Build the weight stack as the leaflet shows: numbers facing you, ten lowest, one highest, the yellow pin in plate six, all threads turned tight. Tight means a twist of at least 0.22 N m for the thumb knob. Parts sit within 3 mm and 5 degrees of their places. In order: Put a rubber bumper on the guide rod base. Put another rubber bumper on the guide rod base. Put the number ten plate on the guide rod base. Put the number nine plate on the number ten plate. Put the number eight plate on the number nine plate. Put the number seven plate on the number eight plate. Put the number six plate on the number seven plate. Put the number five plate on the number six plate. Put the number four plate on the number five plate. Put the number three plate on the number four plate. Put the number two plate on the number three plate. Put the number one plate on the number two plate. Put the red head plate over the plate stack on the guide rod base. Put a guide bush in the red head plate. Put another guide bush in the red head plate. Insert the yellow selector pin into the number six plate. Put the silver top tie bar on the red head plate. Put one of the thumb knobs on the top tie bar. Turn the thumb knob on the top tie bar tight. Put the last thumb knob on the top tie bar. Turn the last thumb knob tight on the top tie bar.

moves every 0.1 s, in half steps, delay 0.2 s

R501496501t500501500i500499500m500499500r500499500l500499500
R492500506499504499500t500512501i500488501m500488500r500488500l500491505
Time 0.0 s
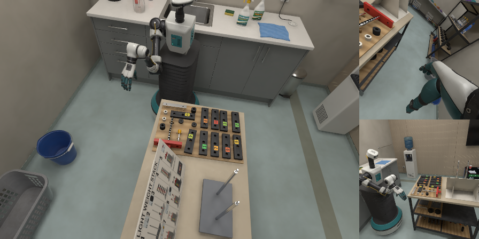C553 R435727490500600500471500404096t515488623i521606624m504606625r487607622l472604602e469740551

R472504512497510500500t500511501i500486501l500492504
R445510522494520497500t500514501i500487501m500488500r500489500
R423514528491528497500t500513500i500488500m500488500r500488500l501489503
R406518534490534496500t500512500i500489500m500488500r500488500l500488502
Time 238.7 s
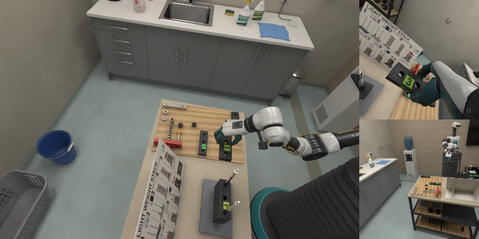C553 R561675351499600504402498519044t516514625i524573626m507573626r490542556l478542551e653669344

R513450390504498501500
R517462391
R521476401503496500500
R522488412504496501500
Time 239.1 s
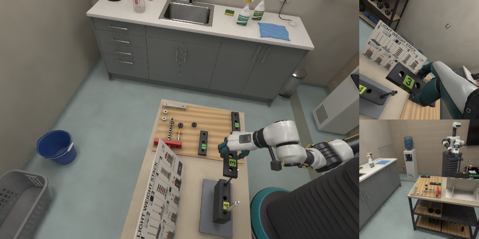C553 R561665329498600506402497518044t515514625i524573626m507573626r490542556l478542551e652660329

R520498428
R516502443503498500500
R514504460
R510502473
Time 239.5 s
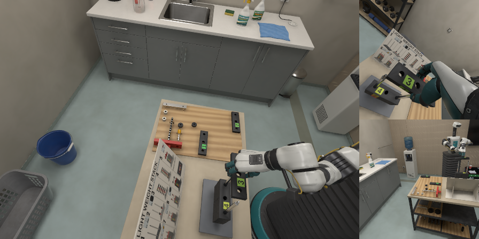C553 R564663311498600508401496516044t516514625i524573626m507573626r490542556l478542551e656657318

hold
R506492494
hold
hold
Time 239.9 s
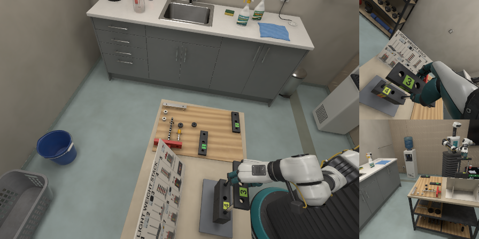C553 R565666305498600509401497516044t516514625i524573626m507573626r490542556l478542551e658657314

hold
hold
R506490500
hold
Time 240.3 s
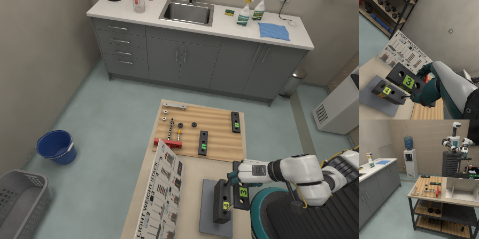C553 R565666305498600509401497516044t516514625i524573626m507573626r490542556l478542551e658657314

R506490500
hold
hold
R501496499
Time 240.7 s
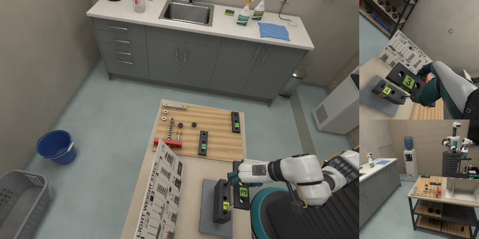C553 R566666305498600509401497516044t516514625i524573626m507573626r490542556l478542551e658658314

R499504499
R500512500
R503514500
R504516499
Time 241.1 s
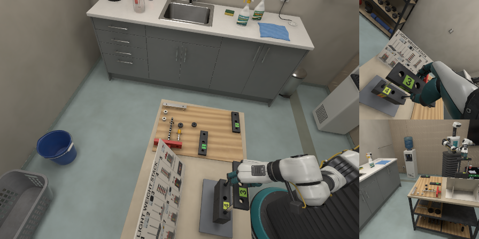C553 R565667305498600509401497516044t516514625i524573626m507573626r490542556l478542551e658658315

R504516499501500501500
R506514497
R504508499
hold
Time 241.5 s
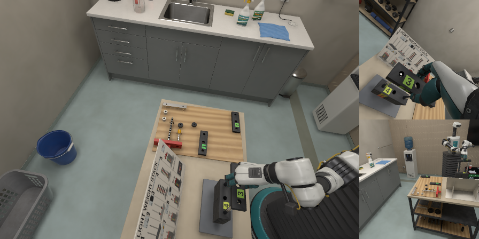C553 R565672305498600509401497516044t516514625i524573626m507573626r490542556l478542551e659661315

R504494499
hold
hold
R504500499
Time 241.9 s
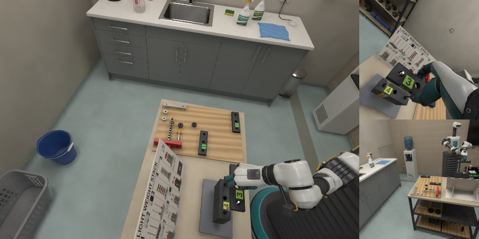C553 R565675305498600509401496516044t516514625i524573626m507573626r490542556l478542551e660663315

R504514499
R504536499
R504550499
R504570499
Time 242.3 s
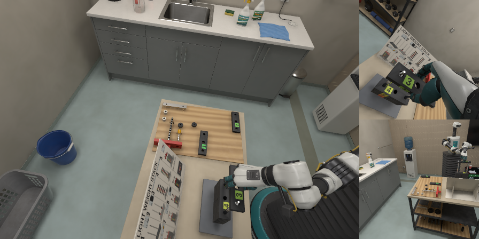C553 R565677305498600509401496516044t516514625i524573626m507573626r490542556l478542551e660664315

R504582499
R504584499
R504574499
R503562497m498482493r500501500
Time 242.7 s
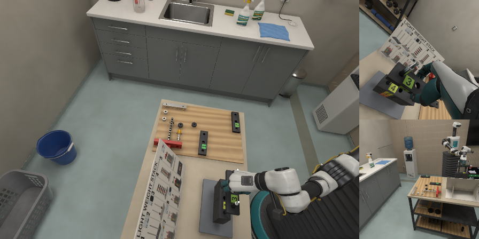C553 R565692305498600509401496516044t516514625i524573626m507573626r490542556l478542551e663671316

R503548497
R504534499
R504524499
R504514499
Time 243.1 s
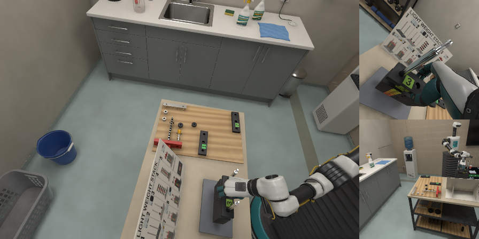C553 R565708305498600509401496516044t515514625i524573626m506573626r490543556l478542551e666676318

R504508499
R504500499
hold
R504492499
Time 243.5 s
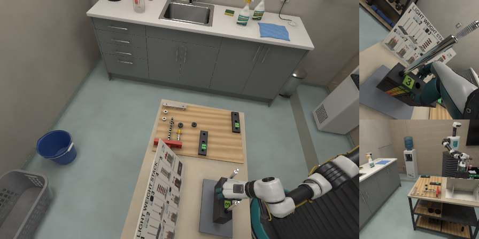C553 R565713305498600509401496515044t515514625i524573626m506573626r490543556l478542551e667678318

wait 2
R504498499t500517497i499491498m500491497
Rt500499500i500499500m500499500
R504496499t500498500i500502500m500502500
Rt500496500i500504500m500504500
Rt500492499i500511499m500511499r500499502l500499501
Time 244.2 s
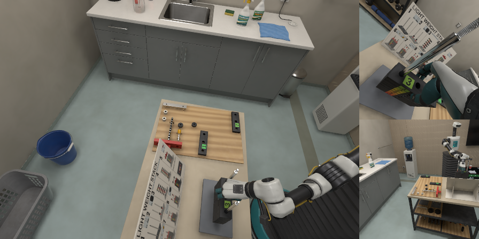C553 R565714305497600509401496516045t515513624i524573626m506573626r490543556l478542551e667678318

Rm500511499r500500504l501498505
Rt500498500m500507500r500499504l500499504
Rt500502500i500501500m500501500r500498506l501498504
R503486497t500504501r500498505l501499504
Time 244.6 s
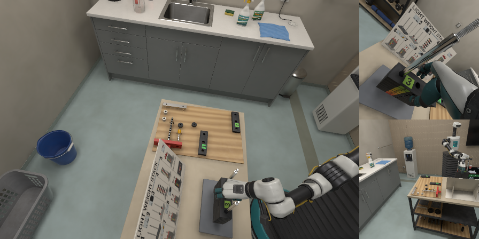C553 R565714305498600509401496516062t515506624i524583625m506583625r490542558l478540552e667678318

R504468496r500500503l501499504
R501440493t500502500r500500502l500501503
R498414490503500500500r500500502l500500501
R494394492504502501500l500500501
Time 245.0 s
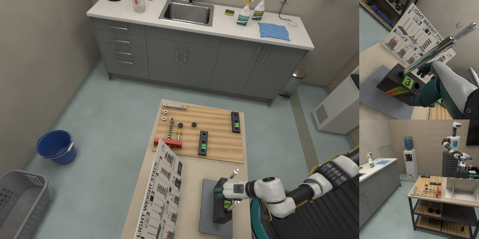C553 R565711305498600509401496516061t515509625i524584625m506585625r490541564l479539558e667677318

R494388494507502501500
R500390511507504501500
R510398535506508503500
R523420565504510501500
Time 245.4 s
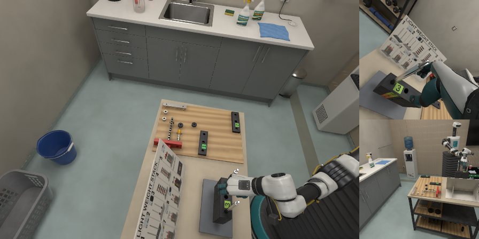C553 R564693304497599512401495516060t515510624i524584625m506584625r490541566l478539560e663669315

R536452586501512501500
R548486594500514500500
R559512591499514501500
R569526584499514501500
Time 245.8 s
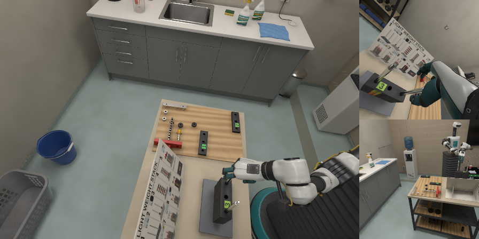C553 R567677316496599515403493523060t515510624i524584625m506584625r490541566l478539560e661668318

R576538577497512500500
R577544570497510500500
R581548565497510500500
R583550561497510500500
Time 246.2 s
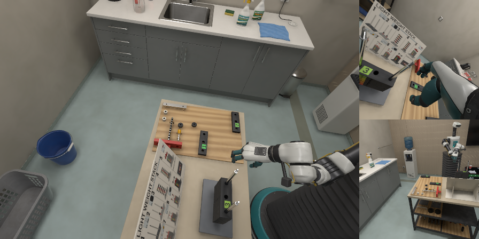C553 R580681333496599513405492532060t515510624i524584625m506584625r490541566l478539560e668683325

R584550560497510500500
R586552555499510501500
R587552554500510500500
R588552553499510499500
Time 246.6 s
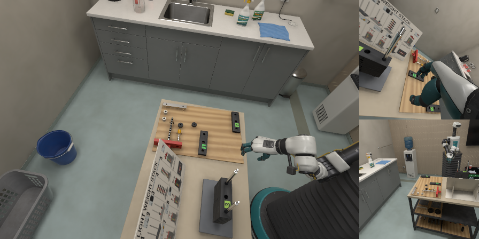C553 R596692346496599511408492538060t515510624i524584625m506584625r490541566l478539560e680698334

R587550551497508500500
R588550550497508500500
R588550550500508500500
R590550548500510500500
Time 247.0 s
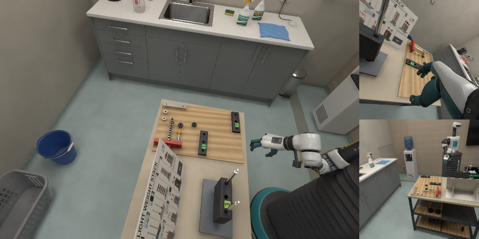C553 R614703357496599509411492544060t515510624i524584625m506584625r490541566l478539560e697709345

R590548546499508499500
R591548544499508499500
R591548544500508497500
R591546544500510497500
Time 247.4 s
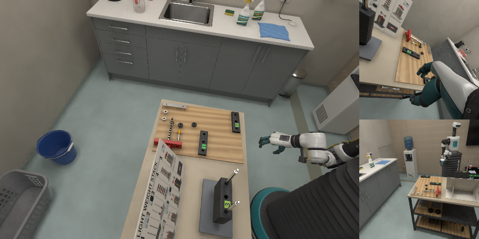C553 R632713368496600509413492550060t515510624i524584625m506584625r490541566l478539560e718715360

R592544543500508497500
R594544541500508497500
R592544540500508494500
R592542540500510494500
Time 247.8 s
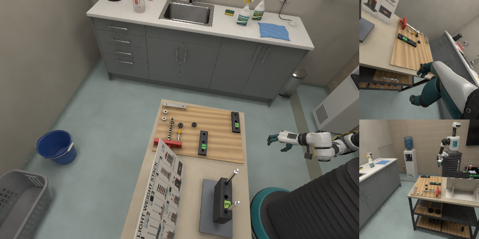C553 R651723377498600509417494555060t515510624i524584625m506584625r490541566l478539560e743710378

R591540538500508494500
R585536536500508494500
R574530530499506496500
R557522522499506496500
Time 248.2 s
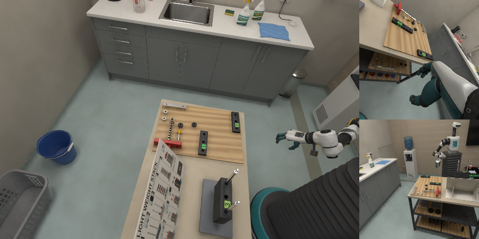C553 R670732386502600508420496560060t515510624i524584625m506584625r490541566l478539560e764692398

R540514514
R523508505500502497500
R508502500
hold
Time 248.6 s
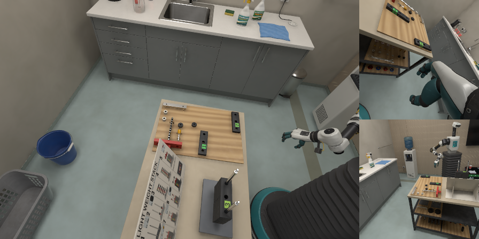C553 R683738391504600507422499563060t515510624i524584625m506584625r490541566l478539560e770675410

hold
hold
hold
R496500496
R494500494
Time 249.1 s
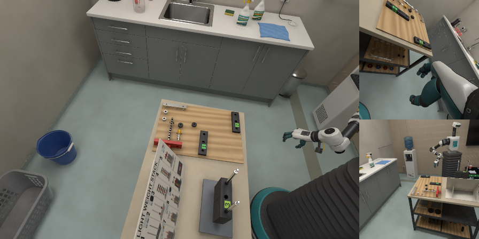C553 R685738392505600507422500563060t515510624i524584625m506584625r490541566l478539560e770673411

R494500494
hold
hold
hold
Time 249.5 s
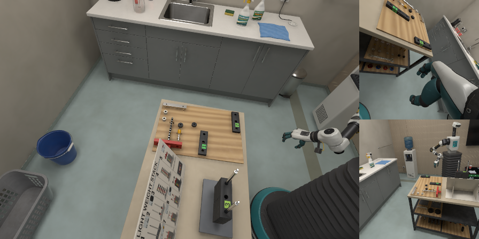C553 R684738392505600507422500563060t515510624i524584625m506584625r490541566l478539560e770674410

hold
B499496503
B499492507
B498487511
B498483514
B497478518
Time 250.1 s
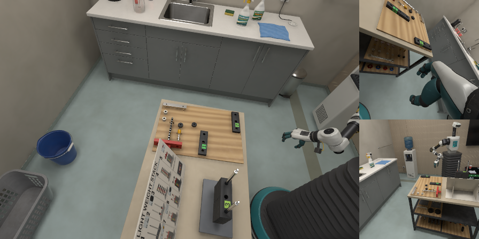C553 R683738392505600507422499562060t515510624i524584625m506584625r490541566l478539560e769674412

B496474522
B495470525
R500498497 B496467528
B496464530
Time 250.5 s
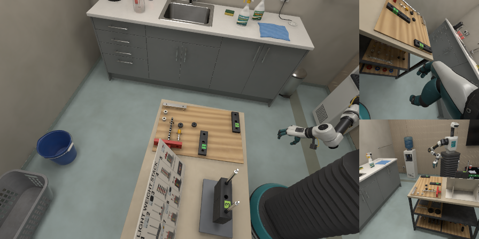C553 R678739398505600507419500558060t515510624i524584625m506584625r490541566l478539560e762674422

B495461532
B494458535
B494456536
B494454538
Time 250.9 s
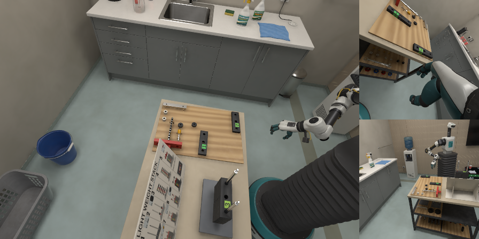C553 R668739407504600508414500551060t515510624i524584625m506584625r490541566l478539560e751674438

B494453539
B494452540
B494453540
B495453539
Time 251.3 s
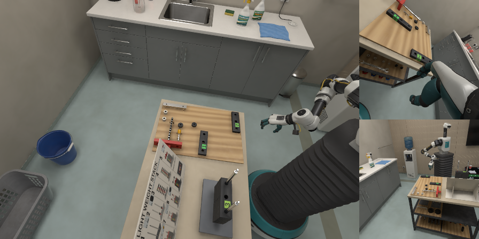C553 R655739418503600508409500541060t515510624i524584625m506584625r490541566l478539560e734675457

B495454538
B494454538
B494457536
B495459534
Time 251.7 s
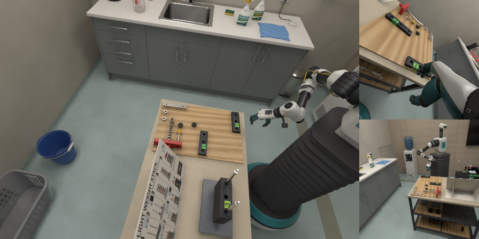C553 R640738427502600508405500530060t515510624i524584625m506584625r490541566l478539560e714675475

B495462532
B495465530
B496468527
B496471524
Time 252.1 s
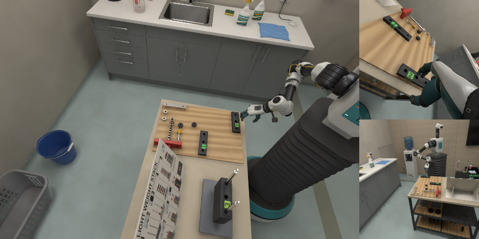C553 R626739433502600509402500520060t515510624i524584625m506584625r490541566l478539560e695675488

B497476520
B497480517
B498484513
B498488510
